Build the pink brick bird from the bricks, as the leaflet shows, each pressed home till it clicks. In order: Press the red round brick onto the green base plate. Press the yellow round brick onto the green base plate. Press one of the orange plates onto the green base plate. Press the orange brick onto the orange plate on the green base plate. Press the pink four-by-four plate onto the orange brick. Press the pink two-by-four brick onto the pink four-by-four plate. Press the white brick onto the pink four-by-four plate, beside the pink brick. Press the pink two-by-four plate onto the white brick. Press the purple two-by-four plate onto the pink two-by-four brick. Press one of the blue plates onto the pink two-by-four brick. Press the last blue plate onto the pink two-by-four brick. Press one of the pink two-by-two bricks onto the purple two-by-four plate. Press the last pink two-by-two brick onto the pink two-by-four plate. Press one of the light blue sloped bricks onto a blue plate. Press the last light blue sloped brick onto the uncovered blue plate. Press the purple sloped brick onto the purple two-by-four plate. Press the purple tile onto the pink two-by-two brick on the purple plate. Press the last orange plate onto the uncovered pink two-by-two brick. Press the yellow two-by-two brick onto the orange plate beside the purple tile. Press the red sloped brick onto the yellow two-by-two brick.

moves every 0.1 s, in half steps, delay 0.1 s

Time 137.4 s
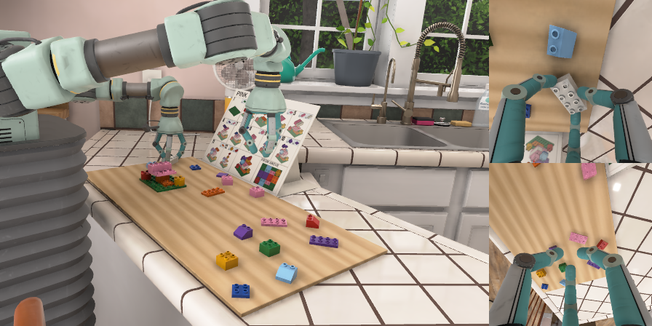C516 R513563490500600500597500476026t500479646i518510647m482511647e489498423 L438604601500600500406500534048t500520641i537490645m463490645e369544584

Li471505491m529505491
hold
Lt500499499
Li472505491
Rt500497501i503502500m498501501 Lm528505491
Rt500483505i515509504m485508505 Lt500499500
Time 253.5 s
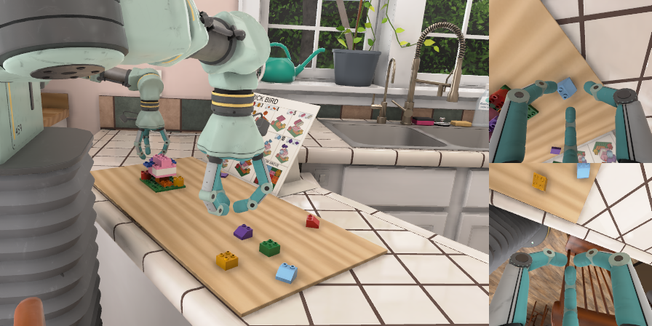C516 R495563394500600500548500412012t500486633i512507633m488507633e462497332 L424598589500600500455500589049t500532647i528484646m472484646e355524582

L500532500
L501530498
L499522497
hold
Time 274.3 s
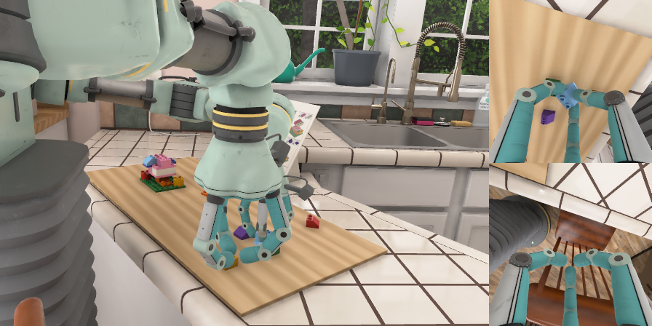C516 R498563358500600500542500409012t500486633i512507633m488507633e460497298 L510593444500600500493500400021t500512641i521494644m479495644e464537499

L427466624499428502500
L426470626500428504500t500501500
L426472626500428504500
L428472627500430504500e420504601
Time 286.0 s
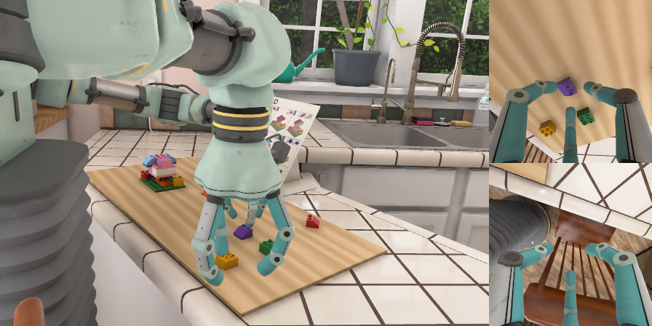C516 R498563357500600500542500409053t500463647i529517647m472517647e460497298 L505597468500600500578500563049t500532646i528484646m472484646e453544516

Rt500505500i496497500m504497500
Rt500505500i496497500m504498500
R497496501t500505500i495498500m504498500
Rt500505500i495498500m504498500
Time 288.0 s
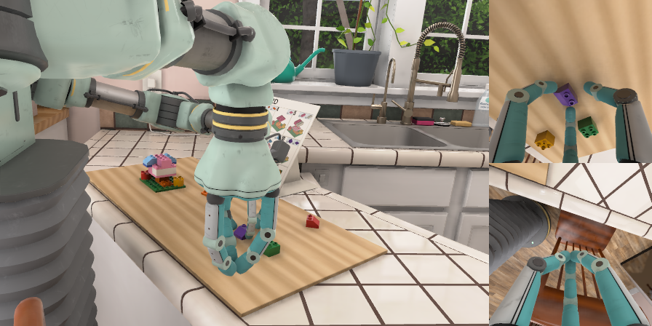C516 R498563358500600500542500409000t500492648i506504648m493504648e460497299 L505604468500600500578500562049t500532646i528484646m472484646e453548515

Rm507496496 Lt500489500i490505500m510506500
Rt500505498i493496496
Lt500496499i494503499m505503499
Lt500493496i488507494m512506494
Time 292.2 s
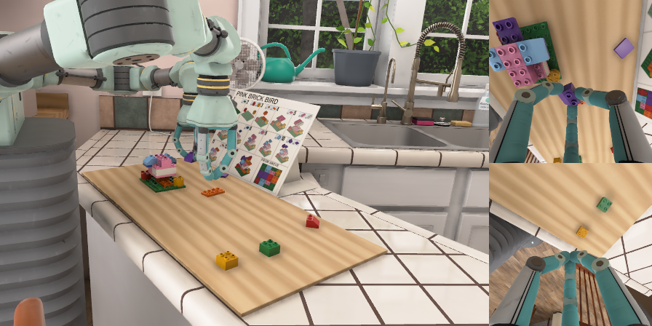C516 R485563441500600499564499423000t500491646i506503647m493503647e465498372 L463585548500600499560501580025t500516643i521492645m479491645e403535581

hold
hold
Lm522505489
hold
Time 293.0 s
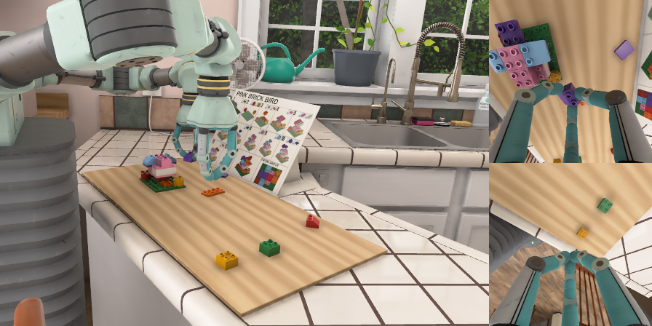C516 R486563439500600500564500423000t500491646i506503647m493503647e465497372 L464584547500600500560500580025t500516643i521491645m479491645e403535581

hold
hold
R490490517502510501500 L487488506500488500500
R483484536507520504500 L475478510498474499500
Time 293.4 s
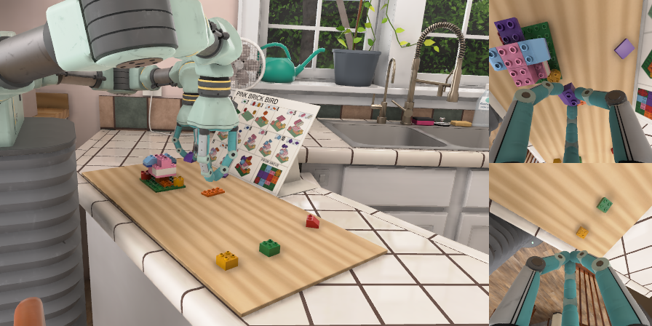C516 R486563439500600500564500423000t500491646i506503647m493503647e465497372 L464584546500600500560500580025t500516643i521491645m479491645e403535581

R470482568511540509500 L453472520498448499500
R460488597515556514500 L433472529497428498500
R450496617516568519500i496498497 L417478536496410500500e433508546
R446502627517574522500t500503498 L412482540494402499500e422512548
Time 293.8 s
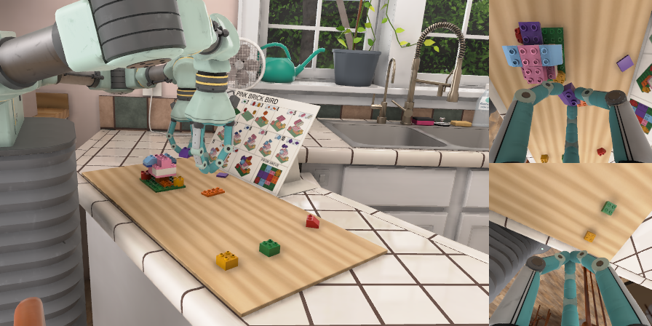C516 R481561450496600506545507411000t500491646i506503647m493503647e468499379 L457581550501600499535501594025t500516643i521491645m479491645e395536587

R446506627516574524500 L412488540493400500500
R448510625515574525500 L411492539495400501500t500495498e416512542
R448512625513574529500 L415498535493406503500
R448512625512574531500 L424504533495414501500
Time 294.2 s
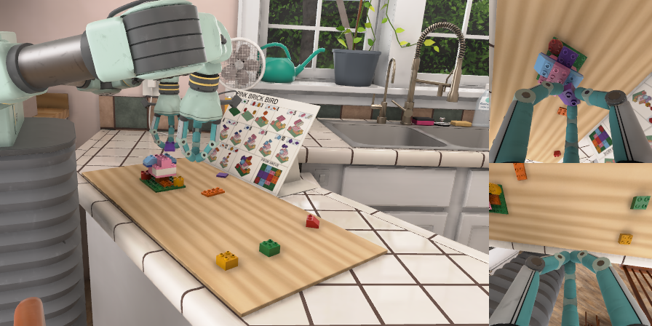C516 R473562471488598518504518402000t500491646i506503647m493503647e474505392 L443579556502600497480504598025t500516643i521491645m479491645e381538594

R448514625510574534500 L442510523495434501500
R449516623509572536500 L460514516497456501500
R449518623508570537500 L479510508499476502500m523504489
R449520623507570539500t500504499 Li477505489
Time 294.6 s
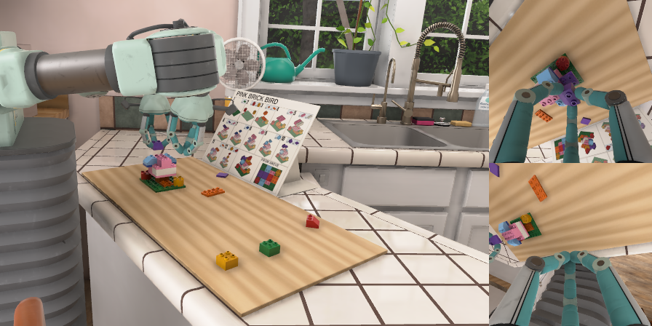C516 R465565492479593529461520410000t500491646i506503647m493503647e477513406 L434581560503600495446506584025t500516643i521491645m479491645e373541597

R447520622506568541500
R447522622504568544500
R447524622502566546500 Li477504489
R447526622500564547500
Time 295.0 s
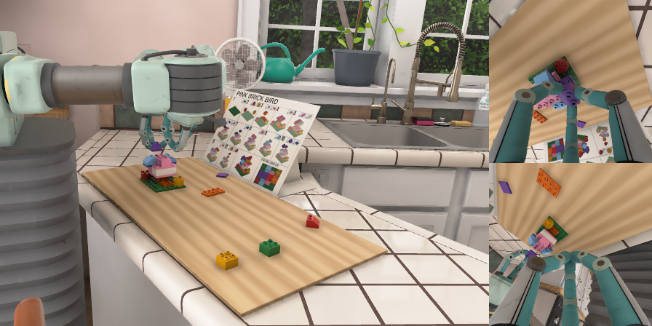C516 R456569513472587541427508432000t500492647i506503647m493503647e477523420 L433581561503600495444506583025t500516643i521491645m480491645e372541597

R447528622499562548500
R449530619498560550500 Lm522505489
R452532614499556548500
R457534602498550546500 Lm523505489
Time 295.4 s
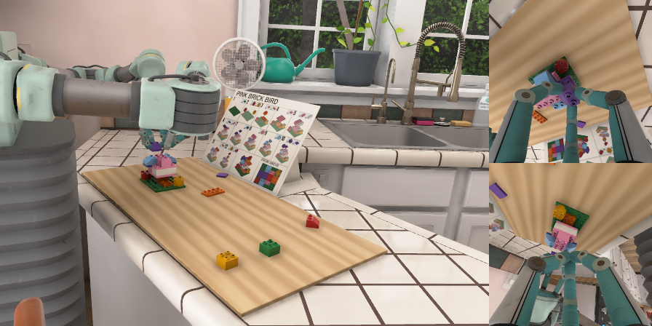C516 R448573533465579550409485460000t500492647i506503647m493503647e474534435 L433581561503600495444506583025t500515643i521491645m479491645e372541597

R466532580497538536500
R476528551497526524500
R487518525499514513500
hold
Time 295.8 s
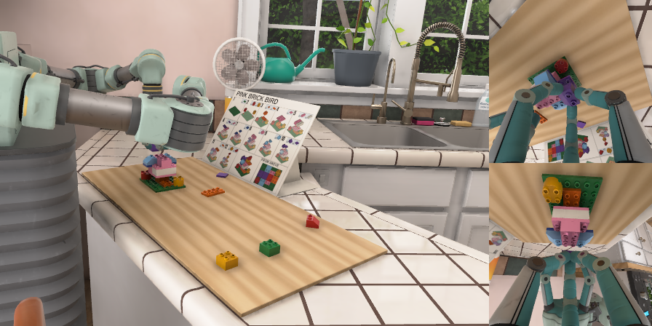C516 R442579546461573557408466480000t500492647i506503647m493503647e470542443 L433582561503600495444506583025t500515643i521491645m479491645e373541597

hold
Lt500496498
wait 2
Rm505496497
hold
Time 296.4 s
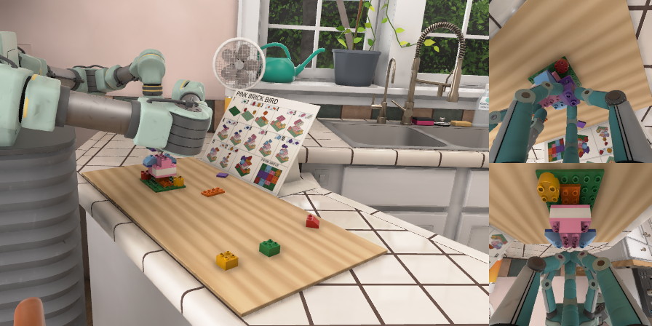C516 R442580547461572558408465482000t500492647i506503647m493503647e470543443 L433581561503600495444506583025t500515643i521491645m479491645e373541597

R499496495 L500498493
hold
hold
hold
hold
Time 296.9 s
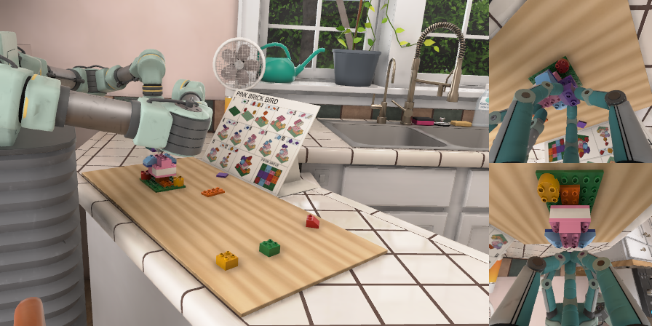C516 R442579547461572558408465482000t500492647i506503647m493503647e470543443 L433582560503600495444506583025t500515643i521491645m479491645e373542596

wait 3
L499508497498498499500
L499520497m523504489
L498528496
R499498497 L499528497
Ri495498497 L498522496
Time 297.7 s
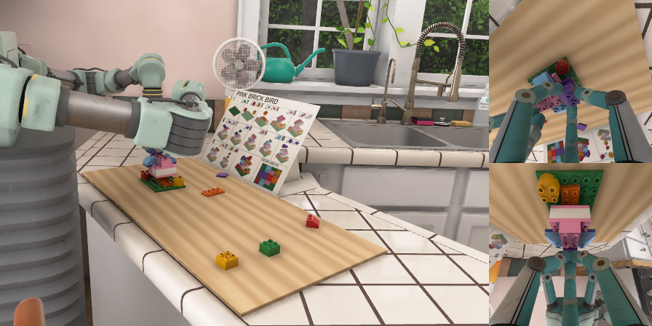C516 R442579547461572558408465482000t500492647i506503647m493503647e470543443 L433586560503600494443507582025t500515643i521491645m479491645e372544596

L500514496
hold
L500504496
hold
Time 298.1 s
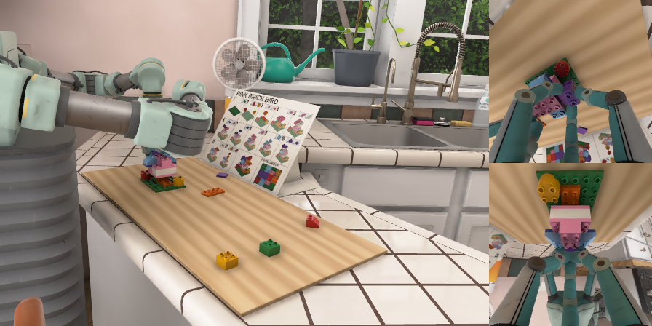C516 R442579547461572558408465482000t500492647i506503647m493503647e470543443 L433588560503600494443507582025t500515643i521491645m479491645e372546596

hold
Lt500497498
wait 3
Lt500497499
hold
hold
R495508501
R492518505
R490526505
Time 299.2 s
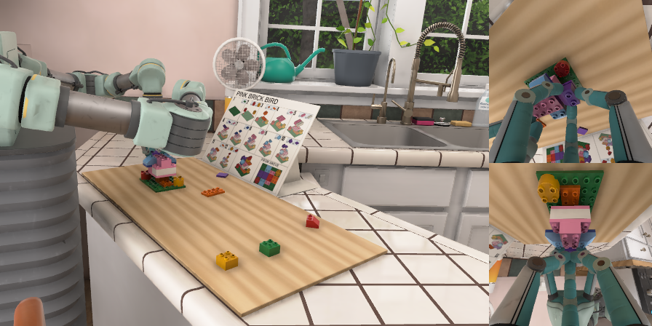C516 R442580547461572558408465482000t500492647i506503647m493503647e469543443 L433588560504600494443507582025t500516643i521491645m479491645e372546596

R492526505501500498500 Li477504489
R495526501
R498526499 L499498497498500499500
R499526497 L498504499495498497500
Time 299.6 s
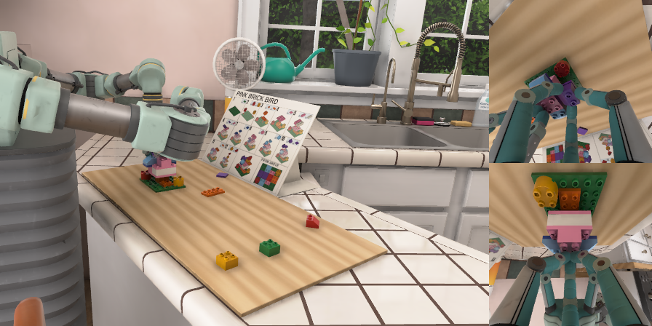C516 R441584548461572558408466481000t500493646i506504647m493503647e469546444 L433588560504600494443507582025t500516643i521491645m479491645e372546596

R498530496t500510494i485491490m515490490 L497512501490498494500
R495530497t500517489i476484481m525484480 L497520501
R495530497t500520487i472481476m530482475 L498524499
L499522497
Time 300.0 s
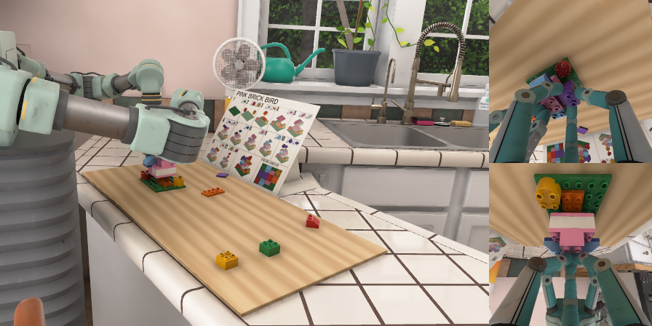C516 R442585549462571559408467481000t500496644i504505646m493504647e468547444 L433589560507599490443512581025t500516643i521491645m479491645e369548596

hold
Rt500519488 L499506497504500505500
Ri473481477m531483475 L500498496508500507500i478503491
R497526493 L500494496509500508500
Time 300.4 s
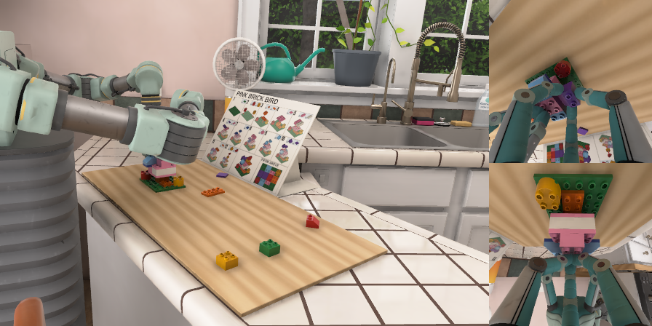C516 R442585549462571559408466480000t500497644i503506645m493504647e468547444 L433590560506599490443512581025t500516643i521491644m479491644e369548596

Ri473480477m531482475 L502492497508500507500
R495526492 L500492496507500504500i477503490
L500492496503500502500
Rt500519488 L499494497i476504489
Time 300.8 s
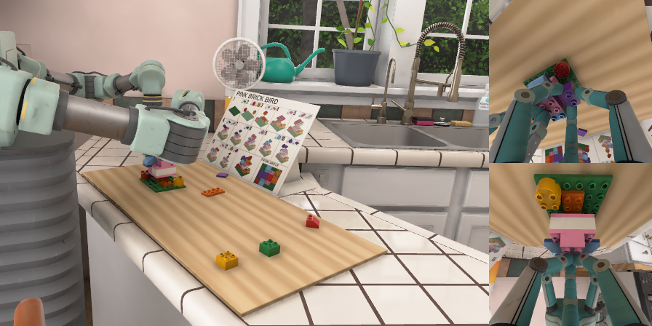C516 R442585549461571559408466480000t500497644i503506646m493504647e468547443 L433589560503600495442506582025t500516643i521491645m479491645e372546596

Rm531482474
Lt500496498
Ri473480476
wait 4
R496520495 L497496501t500498499i488503495m512503495
R498514496 L496498502t500501500i499500500m501500500
R498506496 L492498505t500502500i501499500m499499500
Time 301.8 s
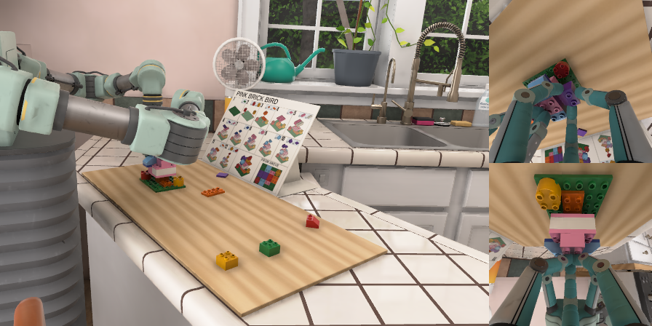C516 R442585548461571559408466480000t500497644i503506646m493504647e468547444 L433589560503600495442506582026t500516643i521491645m478490645e372546596

R498500496 L491498506t500503500i502499500m498499500
R499490495 L491496506t500504501i503499500m498499500
R501482491 L495490504m498499500
R507474485 L497468501t500502500i501499500
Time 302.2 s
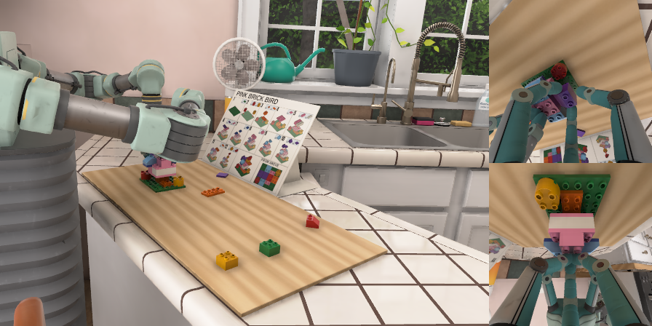C516 R442584548461572558408465481000t500496645i504505647m493503647e469546444 L432589562503600495442506582033t500520644i524490645m476489645e370546596

R510466480 L499448497t500504500m499499500
R514462473501494494500 L502444489t500506502i500498501m500498501
R517460464502484485500 L505454484t500507502i501497501m499498501
R527456444503468469500 L507474485t500505502i501497501m499498501
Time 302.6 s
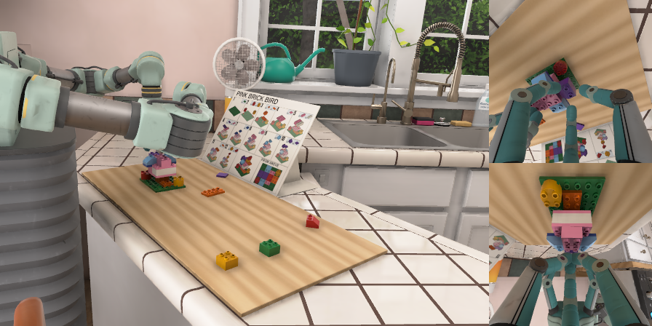C516 R444579545462573557408468479000t500496645i504505647m493503647e471542441 L433581561503600495442506582039t500526645i525488646m475487646e372541597

R541454422504454455500 L503486490t500504501m499498500
R550456406504442447500
R553458397504436447500t500515490i478484482m525486481 Li501499500m500499500
R554462395502432447500t500508495i486489490m517491489
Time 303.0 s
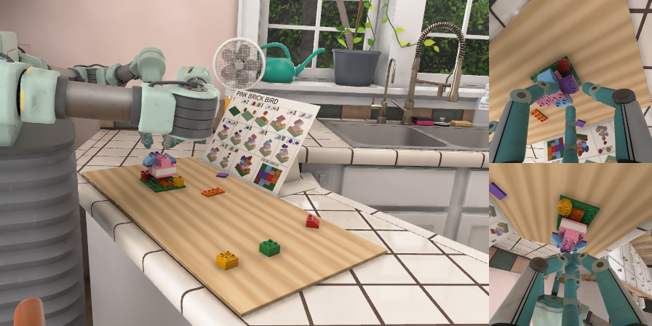C516 R451573532467581549412493452000t500496645i504505647m493503647e475530432 L433580560503600495442506582043t500530646i525486646m474485646e373541597

R554464395501430449500t500502498i494494496m509496495
R554466395498428450500t500500499i496497498m506498497
R554468395497426451500
R554472395496424453500
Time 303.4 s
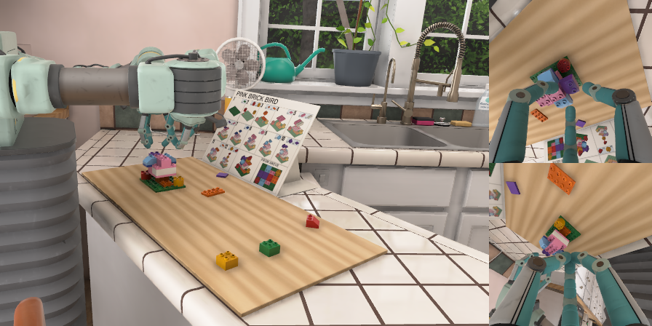C516 R461568514475589537439515423000t500492646i505505647m493503648e477518422 L433580560503600495442506582044t500530646i526485646m474485646e373541597

R554474395494422456500m506498497
R554476395492422460500i496497497
R554476395491420462500
R554478395489420465500
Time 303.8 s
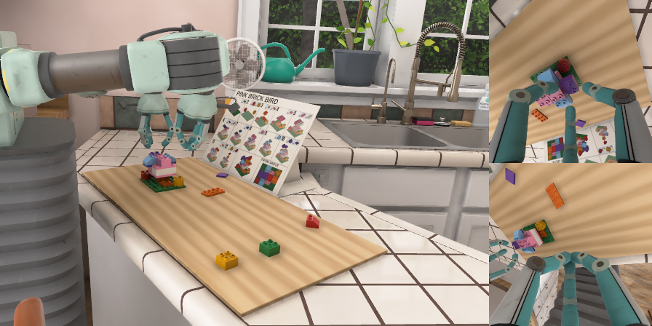C516 R470564497483595525481522404000t500492646i505504647m492503648e476508412 L433580560503600495442506582044t500530646i526485646m474485646e373541597

R555480393486418468500
R555482393485416470500
R554486395483416473500t500503499
R551490400481420477500
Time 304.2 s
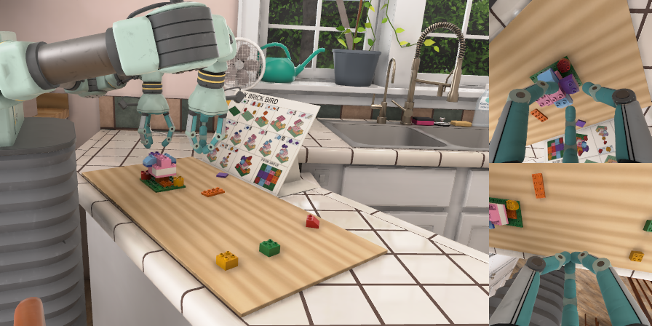C516 R480562480492599512529514405000t500492646i505504647m493503648e474499403 L433580560503600495442506582044t500530646i526485646m474485646e373541597

R548498410482428480500
R535506430485444486500
R525512452489462491500
R511510474493480496500
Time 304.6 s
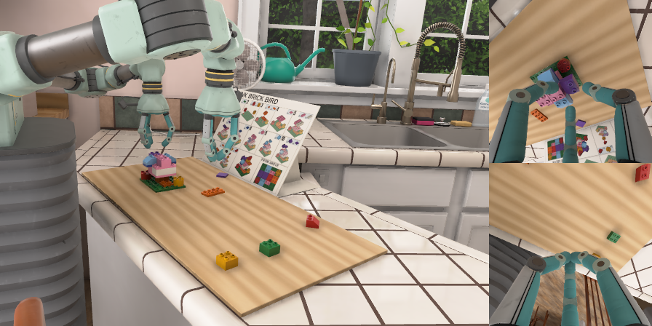C516 R487562467499600501561502421000t500493646i505505647m493503648e472495398 L433580560503600495442506582044t500530646i526485646m474485646e373541597

R505504489
hold
hold
hold
hold
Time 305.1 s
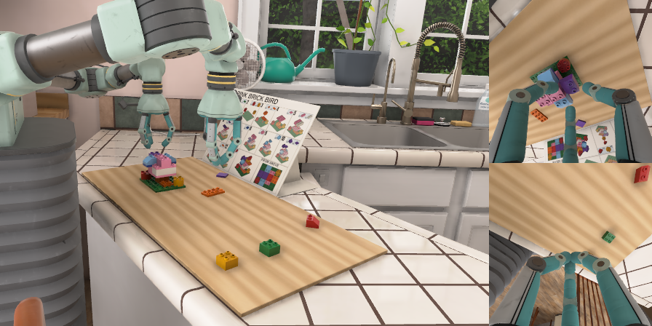C516 R487563466499600500564500423000t500493646i505505647m493503648e472495398 L433580560503600495442506582044t500530646i526485646m474485646e373541597

hold
R497500501
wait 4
Lt500503501i502498501m498499501
Lt500515504i513492504m487492504
Lt500534504i529483504m472484504
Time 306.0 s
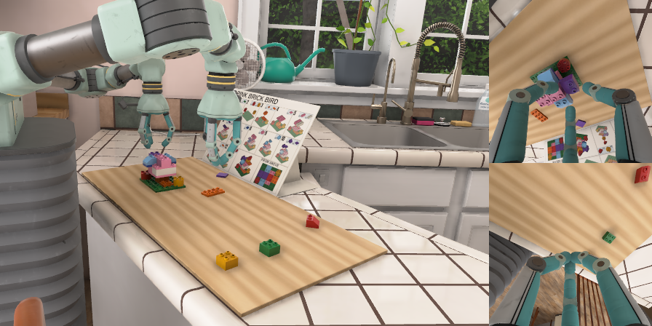C516 R487563467499600500563500423000t500493646i505505647m493503648e472495398 L433580560503600495442506582047t500532647i527484647m473484647e373541597

Lt500540501i537479500m465480501
Lt500535497i532482497m467481497
Lt500520496i520488496
Lt500510497
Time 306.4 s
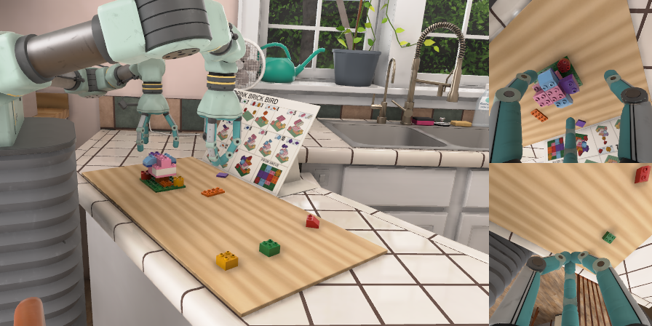C516 R487563467499600500563500423000t500493646i505505647m493503648e472495398 L433580560503600495442506582135t500576649i565462649m435463649e373541597

Lt500505498m497498498
hold
Lt500498500i499501499m501500499
L501482498500506500500t500485500i492505499m508505499
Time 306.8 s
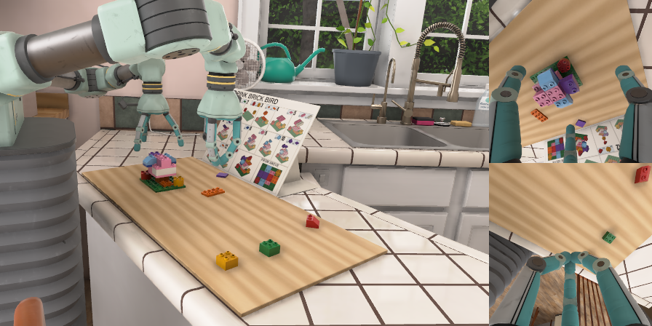C516 R487563467499600500563500423000t500493646i505505647m493503648e472495398 L433580560503600495442506582142t500583646i571459647m430459647e373541597

L505462499500514500500t500486501i490506500m510506500
L518442501501538498500t500490500i491506500m510506500
L530434504504568498500t500494500i490506500m510506500
L541440509505596496500i491505500m510506500
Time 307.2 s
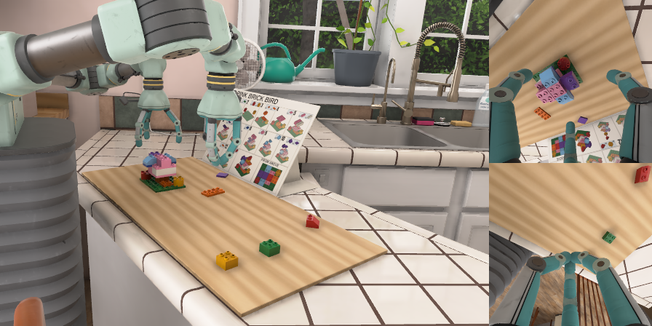C516 R487563467499600500563500423000t500493646i505505647m493503648e472495398 L435575560503600495452506588121t500568647i560466647m441466647e376535597

L549452508505612496500t500496500i491505500m510506500
Rm505498497 L550468510505620496500t500495500i490505500m510506500
L550480510505622496500t500493500i490506500m510506500
L552488511503624495500t500492500i490506500m510506500
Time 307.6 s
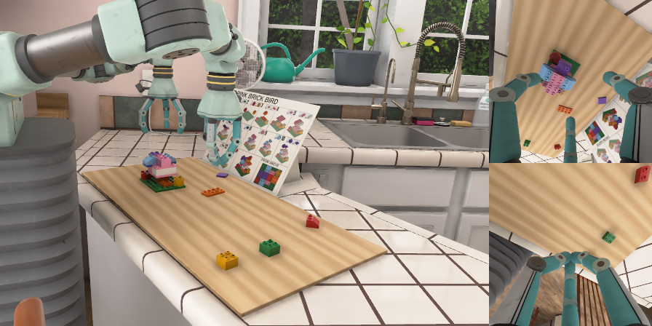C516 R487563466499600500563500423000t500493646i505505647m492503648e472495398 L443567562502600496511504599099t500562647i548472647m453473647e382525595

L552494511503624495500t500491499i490506498m510506496
L553500509503626495500t500492500i490506494m510506492
Rm506498497 L553506509505624496500t500492500i490506490m511506488
L553510509505624496500t500491499i490506488m509505490
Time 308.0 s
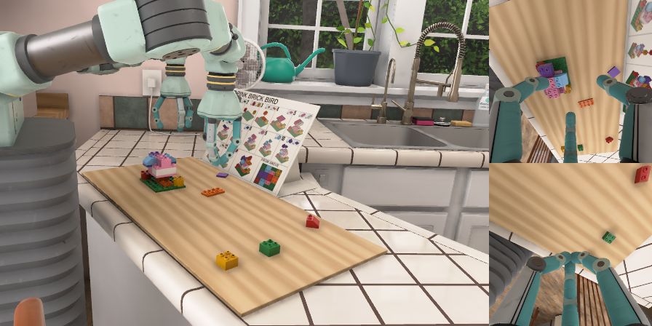C516 R487563467499600500563500423000t500493646i505505647m492503647e472495398 L451567564501600496572502569072t500551647i535480643m466481641e387519592

L554512512505624496500t500488493i496502494m504502494
L552516511503624495500t500488490i497502495m502501497
L552518511502624497500t500488488i498501498e543494472
L552522511502624497500t500491497i495503497m504502498
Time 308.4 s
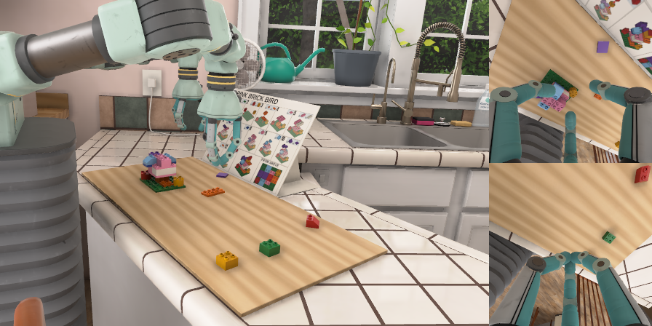C516 R487563466499600500563500423000t500493646i505505647m492503647e472495398 L460570566501600497600500507051t500537639i528484634m473484633e394516588

L552526511504624498500t500503504i500500499m501500500
L552530511504622498500t500502501i500499500
Rt500503499 L550534510504622498500t500498495i500499500m499500500
L550538510502620497500t500494495i493504497m506504497
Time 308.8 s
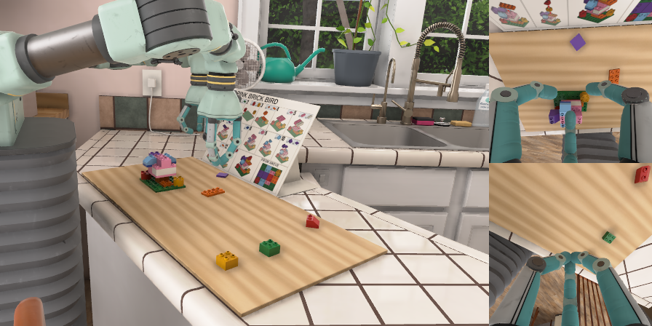C516 R487563466499600500563500423000t500493646i505505647m492503647e472495398 L469574568500600498581499442048t500535638i526484632m474485633e401516583

L550544510501620498500t500499497i501500500m499500500
L549552508501618498500t500500499
L548560510503616499500t500501499i504498502
L544570508503606499500
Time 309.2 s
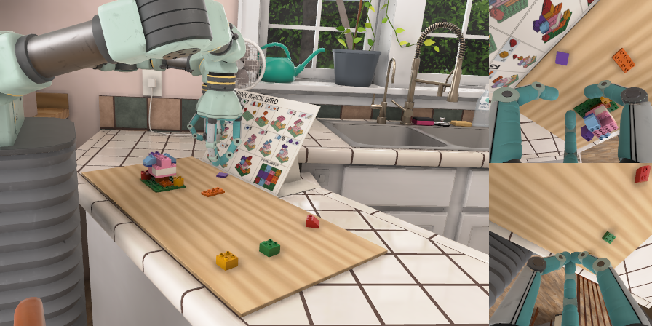C516 R487563466499600500563500423000t500493646i505505647m492503647e472495398 L478582569500600499528499404045t500531633i526485632m474485632e408518577

L538582507503594499500
L527578505501570498500
L515568502501544498500
L506542501501522498500
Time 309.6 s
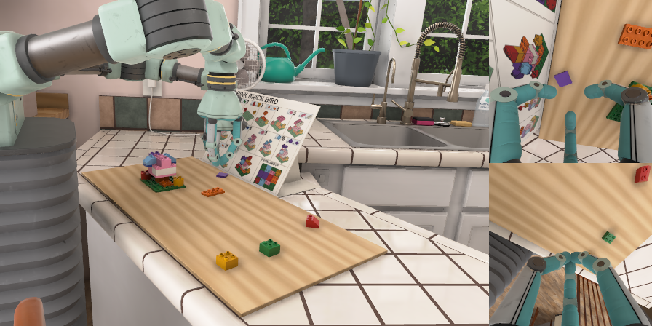C516 R488563466499600500563500423000t500493646i505505647m492503647e472495398 L484595571499600500478500402046t500531633i527485633m473485632e415525571

hold
hold
hold
L497498498
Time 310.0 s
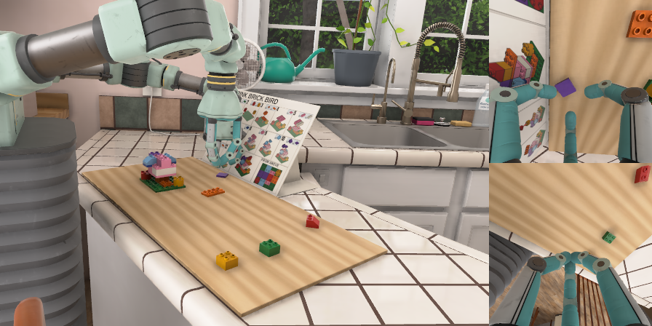C516 R487563466499600500563500423000t500493646i505505647m492503647e472495398 L485599571500600500472500404046t500531633i527485633m473485632e415527570

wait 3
L496496500
hold
hold
L496496500
hold
hold
L497510498
L497524498
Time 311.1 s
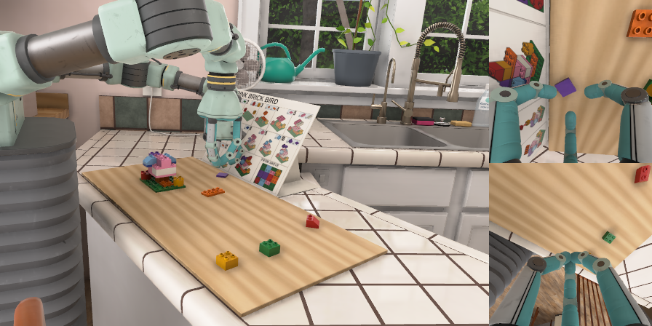C516 R487563466499600500563500423000t500493646i505505647m492503647e472495398 L485599571500600500473500404046t500531633i527485633m473485632e415527570

L498540496500502500500
L499544497
L498540499
L498530499
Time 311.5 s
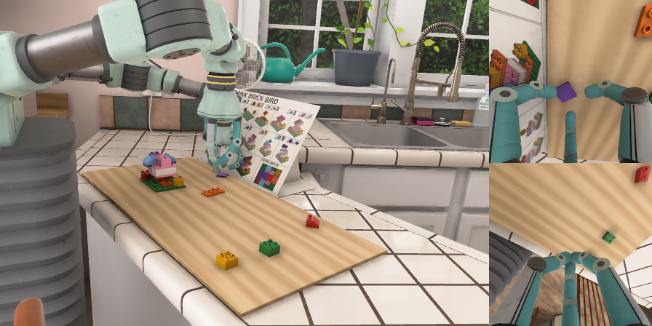C516 R487563466499600500563500423000t500493646i505505647m492503647e472495398 L485606571499600500472500404046t500531633i527485633m473485632e416531568

L496516500
hold
hold
hold
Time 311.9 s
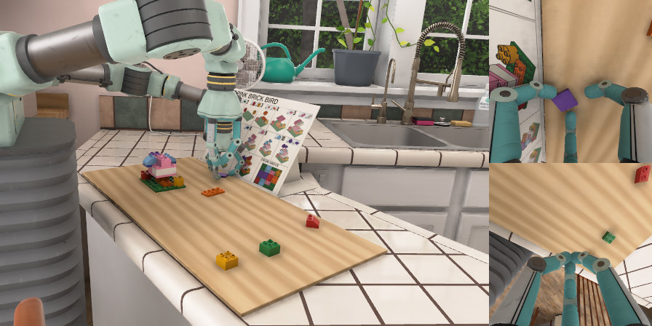C516 R487563466499600500563500423000t500493646i505505647m492503647e472495398 L485609571500600500472500404046t500531633i527485633m473485632e416533568

Lt500497500i496502500m504502500
Lt500489500i489506500m510506500
Lm510506500
Lt500495500i496503500m504502500
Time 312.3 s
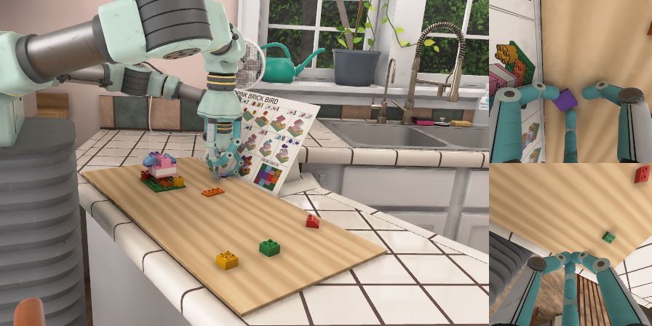C516 R487563466499600500563500423000t500493646i505505647m492503647e472495398 L485609571500600500472500404033t500523633i522488634m478488634e416533568

Lt500500498i496502496m504501497
Lt500498496i491504493m509504493
Lt500493495i486507490m514507490
Lt500493496i485506491
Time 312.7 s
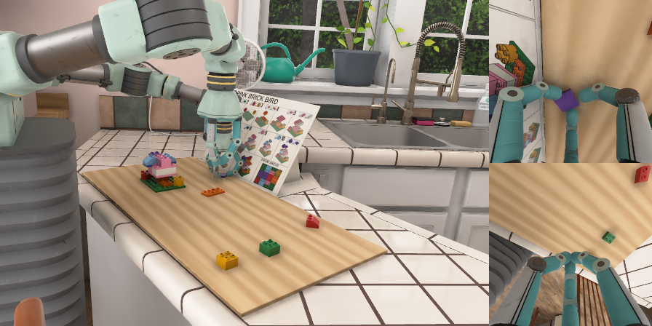C516 R487563466499600500563500423000t500493646i505505647m492503647e472495398 L485609571500600500472500404029t500519630i522491632m478491632e416533568

Lt500496498
hold
hold
hold
L492478498500492500500
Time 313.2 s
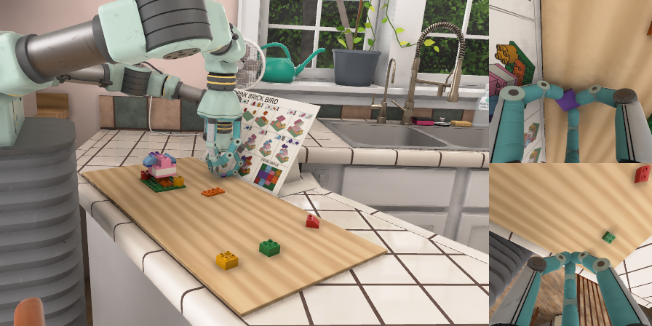C516 R487563466499600500563500423000t500493646i505505647m492503647e472495398 L485609571500600500472500404027t500517629i522492632m478493632e416533568

L489458495498478499500
L477438491498450499500
L465430488498424499500e470470538
L455430485498402499500e464474544
